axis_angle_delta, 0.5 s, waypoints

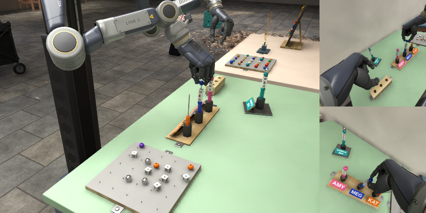R 521 -19 149, 0 14 -99, 100 1 0, 5, tips 15 32 124, 16 60 125, 6 44 73, -10 41 65, -22 39 58. L 451 302 205, 1 -41 -91, -93 33 -15, 18, tips 15 -23 124, 15 -71 126, 6 -43 74, -10 -40 66, -21 -39 59. Base. Camera 824 -792 487, -45 76 -47, 86 51 0

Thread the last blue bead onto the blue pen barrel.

right position: 0.1 0.0 -1.5; gripper: 0.3; thumb: 0.0 0.1 0.0; index: 0.0 -0.1 0.0; middle: 0.0 -0.1 0.0; ring: 0.0 0.0 0.0; little: 0.0 0.0 0.0
left position: 0.0 0.0 0.0; gripper: 1.8; thumb: 0.0 0.0 0.0; index: 0.0 0.1 -0.1; middle: 0.0 0.0 0.0; ring: 0.0 0.0 0.0; little: 0.0 0.0 0.0
base: 0.0 0.0 0.0
